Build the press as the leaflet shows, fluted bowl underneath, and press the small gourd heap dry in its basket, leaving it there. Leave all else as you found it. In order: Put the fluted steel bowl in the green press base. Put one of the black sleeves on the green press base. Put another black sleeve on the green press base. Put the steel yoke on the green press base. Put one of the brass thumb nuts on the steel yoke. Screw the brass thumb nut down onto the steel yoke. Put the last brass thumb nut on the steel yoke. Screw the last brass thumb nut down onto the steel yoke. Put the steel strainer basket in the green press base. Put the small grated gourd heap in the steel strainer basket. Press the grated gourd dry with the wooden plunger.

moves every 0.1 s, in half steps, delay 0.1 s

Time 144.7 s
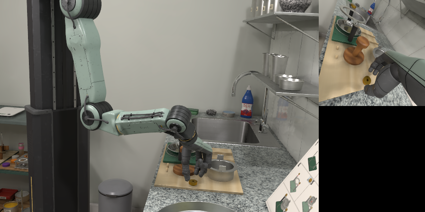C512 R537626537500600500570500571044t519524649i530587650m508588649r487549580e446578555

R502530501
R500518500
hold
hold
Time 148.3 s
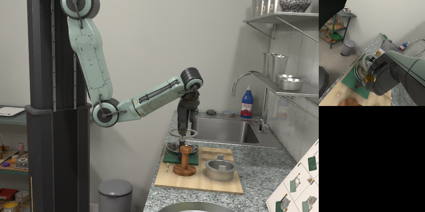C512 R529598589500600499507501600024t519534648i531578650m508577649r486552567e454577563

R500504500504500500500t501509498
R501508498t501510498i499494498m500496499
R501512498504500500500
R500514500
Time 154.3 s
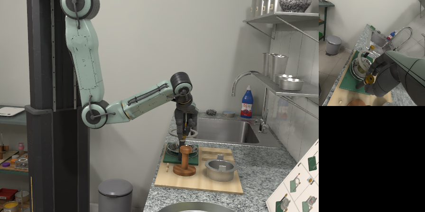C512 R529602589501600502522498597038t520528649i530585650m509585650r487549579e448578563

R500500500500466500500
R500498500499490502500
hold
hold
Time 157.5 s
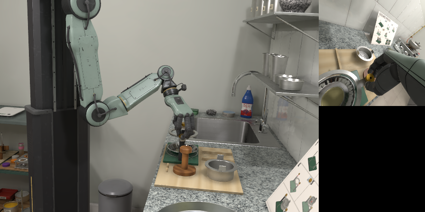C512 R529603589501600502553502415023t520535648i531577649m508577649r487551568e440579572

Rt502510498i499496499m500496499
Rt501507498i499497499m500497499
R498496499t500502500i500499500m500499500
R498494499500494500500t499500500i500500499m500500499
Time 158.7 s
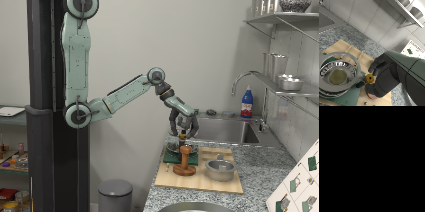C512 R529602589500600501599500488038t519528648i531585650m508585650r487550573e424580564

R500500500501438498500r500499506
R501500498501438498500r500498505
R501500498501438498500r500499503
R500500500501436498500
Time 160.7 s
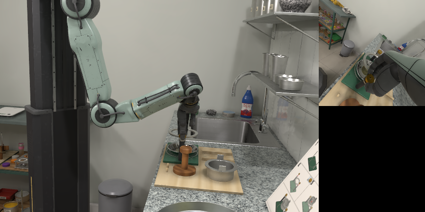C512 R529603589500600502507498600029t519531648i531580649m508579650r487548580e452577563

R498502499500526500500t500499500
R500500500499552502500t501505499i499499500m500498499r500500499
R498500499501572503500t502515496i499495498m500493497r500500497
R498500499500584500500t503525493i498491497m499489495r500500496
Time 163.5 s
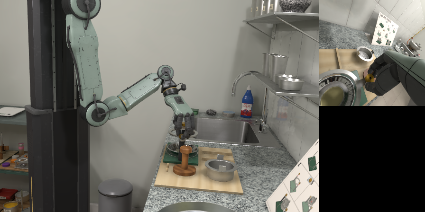C512 R529602589500600502561501421026t519533649i531579650m508577650r487552568e438580571

R498498499501432498500i500501500
R500500500501426498500t500497500i500503500m500503500
R500500500501428498500t500495500i499506500m500507500r500498504
R502500501502432496500r500499506
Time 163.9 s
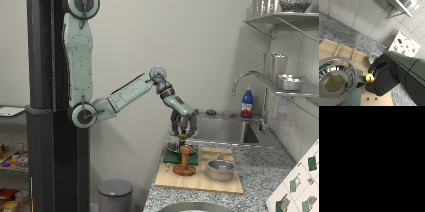C512 R529602589499600502593501463032t519530649i531582650m508581650r487552568e427580565

R500500500502434496500i500502500r500499506
R500500500501436498500t501499500r500499506
R500500500501438498500r500498505
R500500500501438498500r500498505
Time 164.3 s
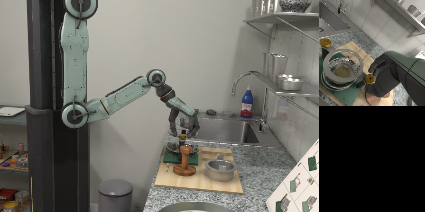C512 R529602589500600502599500512038t519528649i531584650m508585650r487549577e423580564

R501500498501438498500
R501500498501436498500
R502500501501434498500
R500500500500432500500
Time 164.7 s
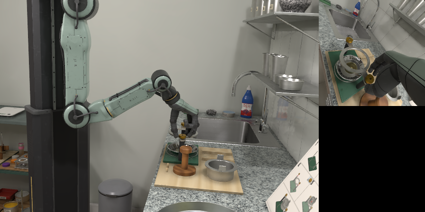C512 R529602589500600502581498558038t520528649i531584650m508585650r487548579e428580565

R501500498500426500500
R502502501500418500500
R502502501500416500500
R500500500500424500500
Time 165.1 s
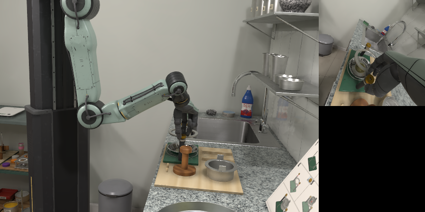C512 R529602589501600502534498594038t520528649i531584650m508585650r487548579e444579564

R500498500500442500500
R500498500500468500500
hold
R498500499499500502500
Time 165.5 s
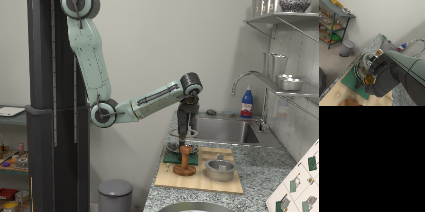C512 R529602589501600503506497600038t520528649i531584650m508585650r487548579e452577563

hold
Rt500502500i500497500m500497500
R502502501t500505500i500495500m500495500
Ri500495500m500495500
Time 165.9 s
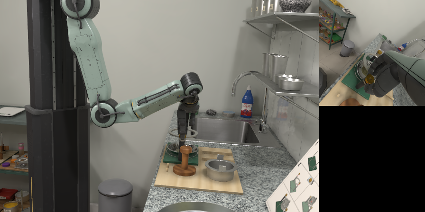C512 R529602589500600502507498600034t520529649i531582650m508582650r487548579e453577563

R499502502t500504500i500495500m500495500
Rt500504500i500496500m500496500
R500502500t500503499i500499499m500499499
R500504500500508500500t501512497i499496498m500496498r500500498
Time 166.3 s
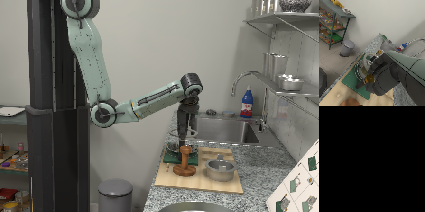C512 R529602589500600502507498600026t519532649i531577650m508578650r487548579e452577563

R500502500500532500500t502519495i499492498m500493497r500500496
R500500500500556500500t502521494i498490498m500491497
R499500502499576502500t502523493i498489497m500491496r500500496
R499500502501586503500t502520494i498490497r500500497
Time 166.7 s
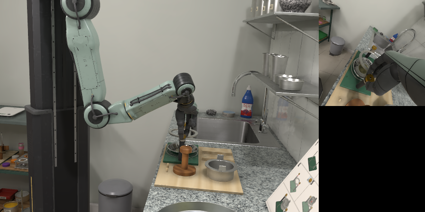C512 R529603589499600502544499590022t519535648i530576650m508576649r487548575e442579564

R500500500500582500500i499489497m500491497r500500497
R500500500500574500500t503519494i499490497r500501497
R498500499500570500500t503518495i499491497m499492497r500501497
R498500499500568500500t503516496i498492498m499492498r500501497
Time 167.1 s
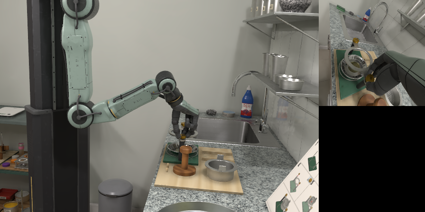C512 R529603589499600502587499550022t519535648i531576650m508577649r487549571e427580565

R498500499498564499500t503515496i498493498m499493498r500501497
R498500499498562499500t502514496
R500500500500562500500t501513497m500494498r500501498
R500500500499564502500t501512497r500502499
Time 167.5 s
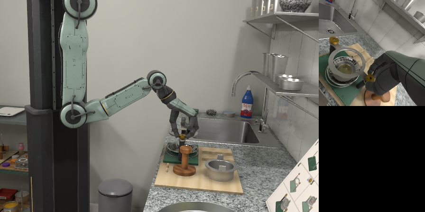C512 R529603589500600502600500504023t520535648i530577650m507576649r487550568e422580564

R498500499499564502500i499493498m500495498
R498502499499564502500t501511497
R498502499501568503500
R498500499501574503500
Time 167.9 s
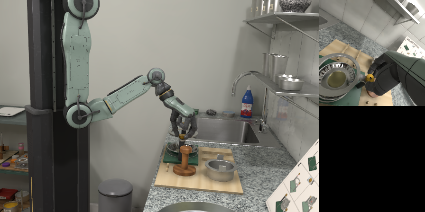C512 R529603589501600502589501455023t520535648i531577650m508576649r487552568e428580565

R498500499499574502500
R499500502499568502500t500512497
R497500501501554503500
R498500499501528503500
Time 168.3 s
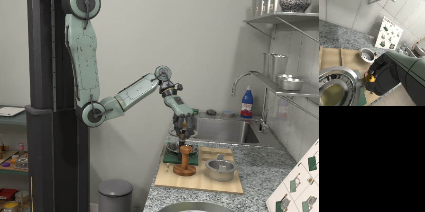C512 R529603589501600502556501417023t520535648i531577650m508576649r487552568e439580571

Rm500494498
hold
hold
R498498499t500508498i499496499m500497499
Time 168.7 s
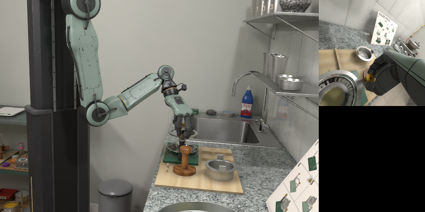C512 R529603589501600502553501415023t520534648i531577650m508576649r487552568e440579572

R498494499499494502500t500501500i500499500m500499500
R498494499500472500500t500499500i500501500m500501500
R498496499501448498500
R498496499501432498500t500499500i500501500m500501500
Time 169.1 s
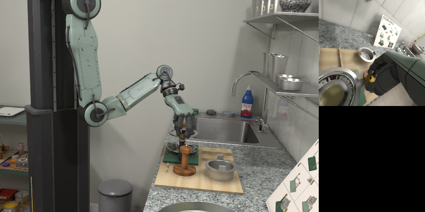C512 R529602589500600502569501427026t520533649i531579650m508578650r487552568e436580569

R498498499501426498500m500501500
R502500501502426496500t500496500i500503500m500505500
R502500501502428496500t500495500i500505499m500507500r500498505
R500500500501432498500r500499506
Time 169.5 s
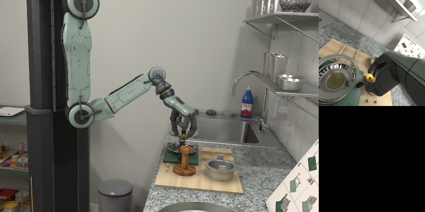C512 R529602589499600502597501474033t520530649i531582650m508582650r487552568e425580564

R500498500502436496500i500503500r500499506
R502498501502436496500r500499506
R503498499501438498500r500498505
R503500499501438498500i500499500r500498505
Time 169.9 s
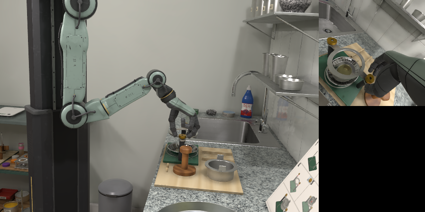C512 R529602589500600502597500523038t520528649i531585650m508585650r487549577e423580564

R502500501501436498500
R500498500501434498500
R500498500501432498500
R501500498501426498500
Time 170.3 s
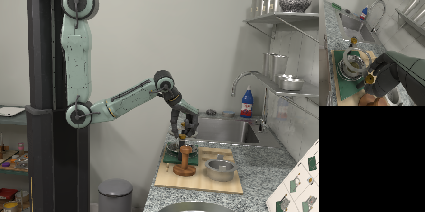C512 R529602589500600502574498567038t520528649i531585650m508585650r487548580e431580565

R501502498500418500500
R502500501500416500500
R502500501500424500500
R502500501500440500500
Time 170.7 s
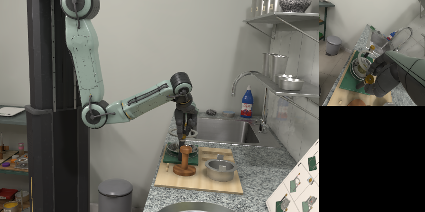C512 R529602589501600502522498598038t520528649i531584650m508585650r487548580e448578563

R500498500500466500500
hold
hold
R500500500499500502500
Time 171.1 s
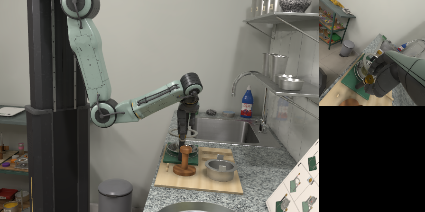C512 R529602589500600502507498600038t520528649i531584650m508585650r487548580e452577563

hold
hold
R500502500t500502500i500498500m501498500
Rt500504500i500495500m501495500
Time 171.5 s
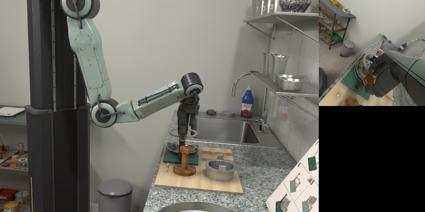C512 R529602589500600502507498600037t520528649i531584650m508585650r487548580e453577563

R498502499t500504500
Rt500504500i500495500m500495500
R500502500t500504500i500496500m500495500
R500502500500506500500t500499500i500499500m500499500
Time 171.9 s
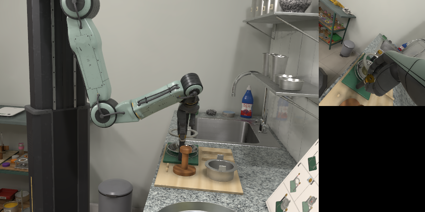C512 R529602589500600502507498600027t520532649i531578650m509579650r487548580e452577563

R500502500500528500500t500507498i499497499m499498499r500500499
R500502500500552500500t501517495i498493498m499494497r500500497
R497500501499572502500t502526492i498488496m499489495r500500496
R497500501499582502500
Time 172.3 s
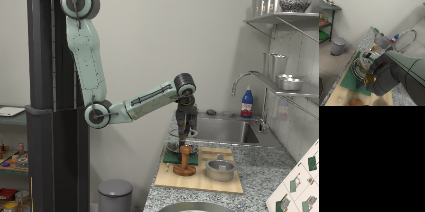C512 R529603589499600502549499587023t518535648i531577649m508577649r487548576e442579564

R499500502500582500500t504525492i498487496m500489496r500500497
R499498502500576500500t505524493r500500497
R500498500500572500500t505523493i498488497r500500497
R500500500500570500500t506522494i499489497m500490497r500501497
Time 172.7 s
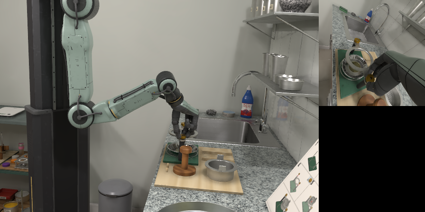C512 R529603589499600502585500552022t518535648i531576649m508577649r487548573e428580565

R500500500500566500500t505520494i499490497m499491497r500501497
R498500499498562499500t504518495i498491497m499492497r500501497
R499500502498562499500t504514496i498493498m500494498r500501497
R499500502500562500500t503513497
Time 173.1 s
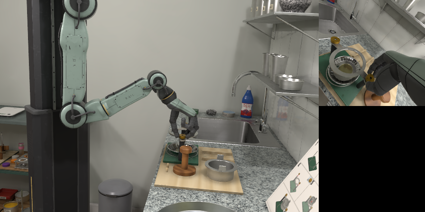C512 R529603589500600502600500506023t519535648i531577650m508577649r487550570e422580564

R500498500499564502500t503513497m500495498r500501498
R500500500499564502500t503512497r500502499
R500500500499568502500
R498500499501572503500i499493498m500496499
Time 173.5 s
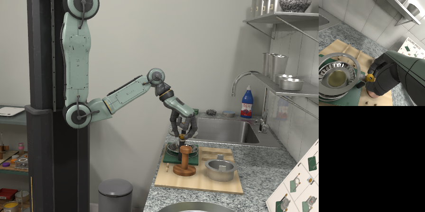C512 R529603589501600502590500457023t520534648i531577650m508576649r487552568e427580565

R500500500501574503500
R500500500499570502500
R499498502499558502500
R500498500501534503500
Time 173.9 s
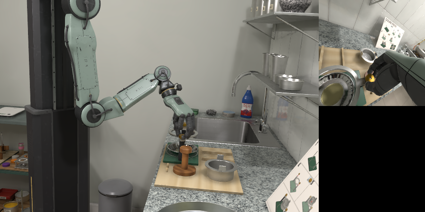C512 R529603589501600502557501418023t520535648i531577650m508577649r487552568e439580571

hold
hold
hold
Rt502512497m500495498
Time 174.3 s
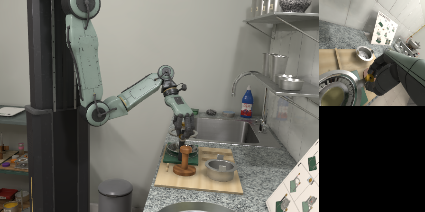C512 R529603589500600502553502415023t520535648i531577650m508577649r487552568e440579572

R498496499t501506499i499497499m500498499
R498494499500496500500t499500500i500501500m500501500
R498494499500474500500t500499500
R498496499500448500500m500501500
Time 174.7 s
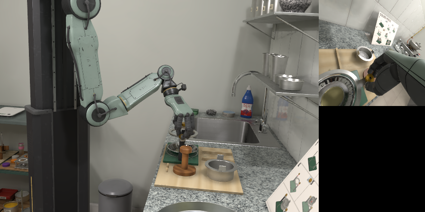C512 R529602589500600502560502420026t520533649i531579650m508578650r487552568e438580571

R498498499501432498500t500499500i500501500m500501500
R500500500502426496500t500499500i500501500m500502500
R500500500500426496500t500495500i500505500m500505500r500499501
R500500500499432497500m500505500r500498505
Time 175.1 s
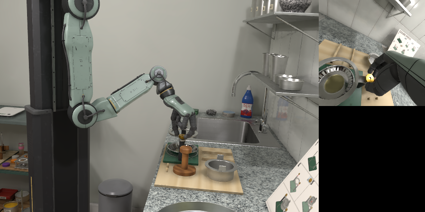C512 R529602589500600502593501463030t520531649i531581650m508581650r487552568e427580564

R500500500501436498500m500504500r500499506
R500500500501436498500r500499506
R500500500501436498500r500499506
R500500500501438498500r500498505
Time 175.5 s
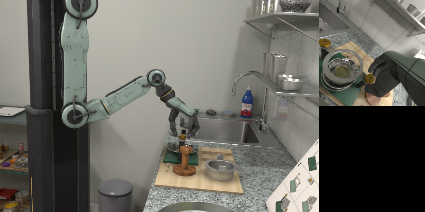C512 R529602589500600502599500511037t520528648i531585650m508584650r487550575e423580564

R501500498501438498500r500499504
R501500498501436498500
R502500501501434498500
R502500501500432500500r500500501
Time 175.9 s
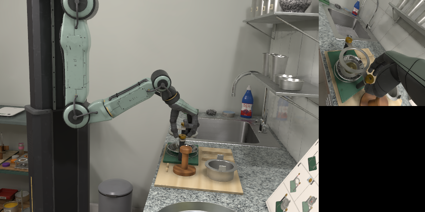C512 R529602589501600502582498557037t520528648i531585650m508584650r487549579e428580565

R501500498500426500500
R500500500500418500500
R500500500500416500500
R502500501500424500500
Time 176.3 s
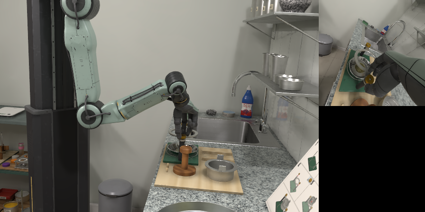C512 R529602589501600502535498594037t520528648i531585650m508584650r487549580e444579564

R502500501500440500500
R500500500499466502500
hold
hold
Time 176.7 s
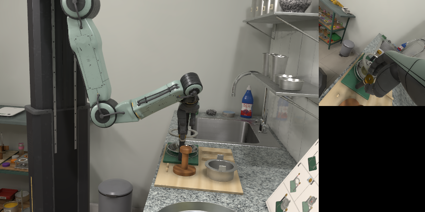C512 R529602589500600502507498600037t520528648i531585650m508584650r487549580e452577563

R498500499500500500500t500501500i499497500m500498500
R500502500t500504500i499495500m500496500
R500504500i500495500m500496500
Rt500504500i500495500m500496500
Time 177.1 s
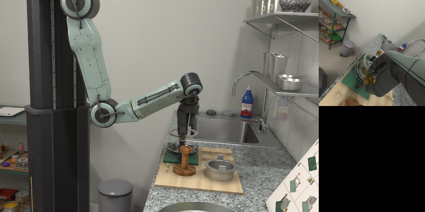C512 R529602589500600502507498600031t520531648i531580650m508581650r487549580e452577563

R500502500t500503500i500496500m500496500
R500502500500504500500t500503500m500496500
R500502500500528500500t500506499i500497499m500498499r500500499
R500500500499554502500t501516495i499492497m500494497r500500496
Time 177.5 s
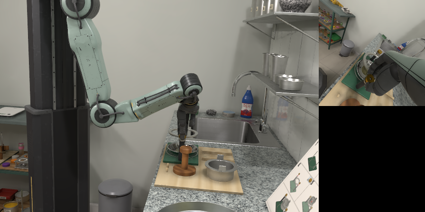C512 R529603589500600502516498599025t519533649i531577650m508577650r487549580e450578563

R497500501501572503500t502524492i498489496m500491496
R497500501500582500500t503521494m500492497r500500496
R499498502500582500500t504521494i498489497m500491497r500500497
R499498502500576500500r500500497
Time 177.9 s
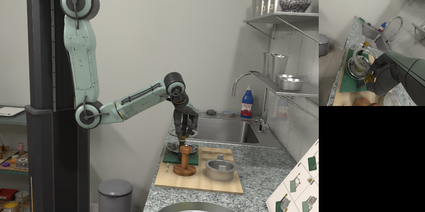C512 R529603589499600502568499573022t518535648i531576649m508577649r487549575e434580565

R500500500500572500500t504520494r500500497
R500500500500568500500t503519495i499490497m499492497r500501497
R497498501500564500500t503517495m499493497r500501497
R497498501498562499500t503516496i499491498m500494498r500501497
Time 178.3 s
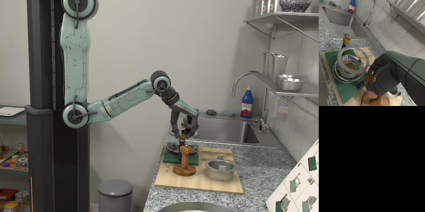C512 R529603589500600503596500529022t519535648i531576650m507577649r487550571e423580564

R500500500497562501500t503514496r500501497
R498500499499564502500m500494498
R497500501500564500500t502513497i498492498r500501498
R499500502499564502500t501512497m500495498r499501499
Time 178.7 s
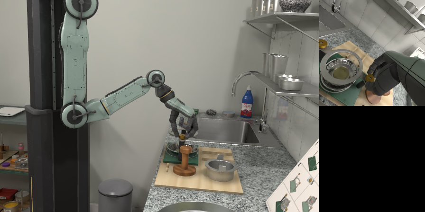C512 R529603589501600502598500481023t520535648i531577650m508577649r487551568e423580563

R500500500501568503500i498492498
R498500499501572503500t501511498m500496499
R497500501499572502500i499493498
R499500502498570504500t501510498
